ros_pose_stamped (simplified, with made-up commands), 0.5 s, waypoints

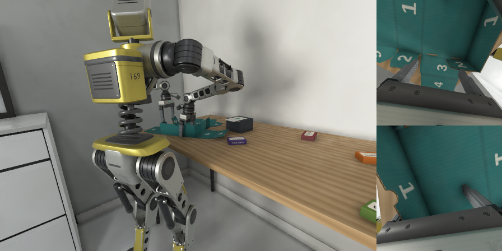R 390 -8 16, 1 17 -98, 100 -8 0, 109. L 440 152 87, 0 -1 -100, -100 5 0, 100. Base. Camera -520 -507 326, 85 46 -25, 46 -89 -6
right_pose: {position: {x: 0.3904, y: -0.0077, z: 0.0163}, orientation: {x: -0.731, y: -0.676, z: -0.062, w: 0.060}}
right_gripper: {position: 0.1093}
left_pose: {position: {x: 0.4404, y: 0.1521, z: 0.0872}, orientation: {x: 0.688, y: -0.726, z: 0.002, w: 0.002}}
left_gripper: {position: 0.0995}
base: {forward: 0.0000, left: 0.0000, turn_left: 0.000}

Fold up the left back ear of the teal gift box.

right_pose: {position: {x: 0.3892, y: -0.0090, z: 0.0061}, orientation: {x: -0.732, y: -0.676, z: -0.048, w: 0.074}}
right_gripper: {position: 0.1100}
left_pose: {position: {x: 0.4388, y: 0.1503, z: 0.0723}, orientation: {x: 0.688, y: -0.726, z: 0.000, w: 0.004}}
left_gripper: {position: 0.0834}
base: {forward: -0.0001, left: -0.0001, turn_left: 0.000}
